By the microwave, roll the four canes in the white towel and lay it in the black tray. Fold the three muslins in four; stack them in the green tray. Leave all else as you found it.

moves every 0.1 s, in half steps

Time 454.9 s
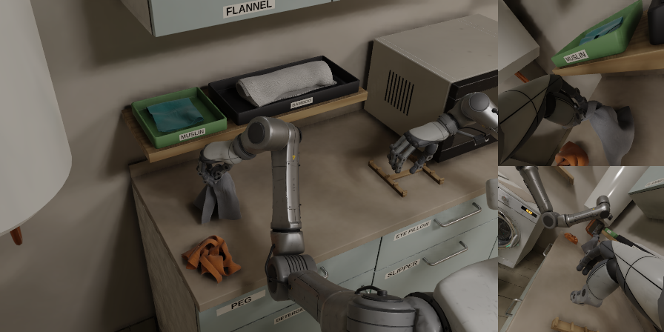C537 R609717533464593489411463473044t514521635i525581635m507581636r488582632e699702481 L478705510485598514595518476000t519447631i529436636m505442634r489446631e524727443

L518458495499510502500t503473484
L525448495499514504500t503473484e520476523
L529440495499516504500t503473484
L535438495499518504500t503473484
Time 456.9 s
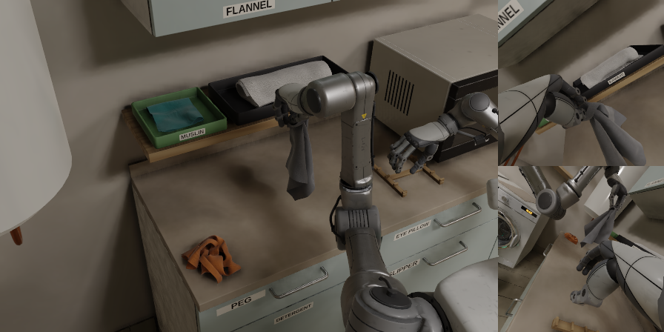C537 R609717533464593489411463473044t514521635i525581635m507581636r488582632e699702481 L527663511491595531544532416000t519447631i529437636m506442634r489446631e561703459

L556486503502528501500t503473484e553486498
L558488502503528499500t503473484e552486496
L554488503503526499500t503473484e545486496
L534492500503516499500t503473484e528492497
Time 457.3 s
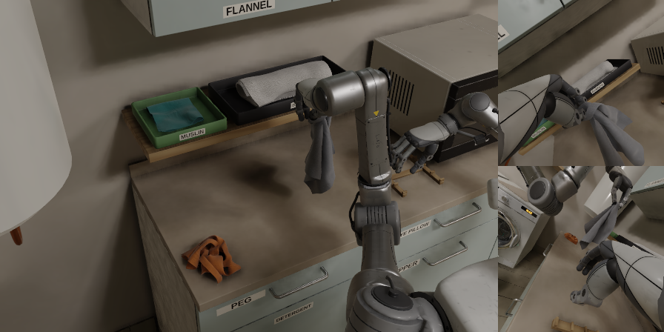C537 R609717533464593489411463473044t514521635i525581635m507581636r488582632e699702481 L539661513498594534528533410000t519447631i529437636m506441634r489446631e572700459

Lt503473484
Lt503473484
L497498497500500500500t503473484
Lt503473484
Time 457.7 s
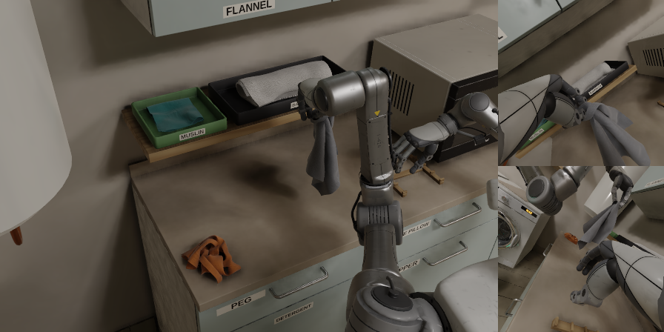C537 R609717533464593489411463473044t514521635i525581635m507581636r488582632e699702481 L540661513498594534527533410000t519447631i529437636m506441634r489446631e573699459

Lt503473484
Lt503473484
Lt503473484
Lt503473484
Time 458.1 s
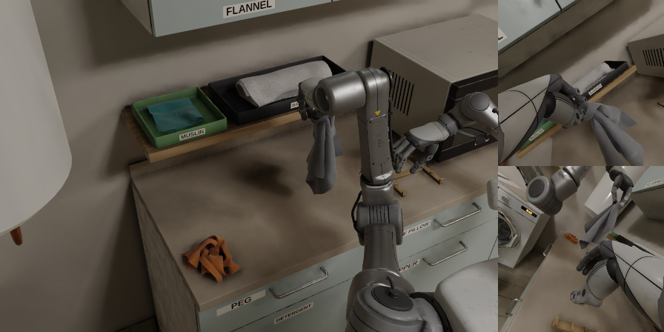C537 R609717533464593489411463473044t514521635i525581635m507581636r488582632e699702481 L540661513498594534527533410000t519447631i529437636m506441634r489446631e573699459

Lt503473484
Lt503473484
Lt503473484
Lt503473484
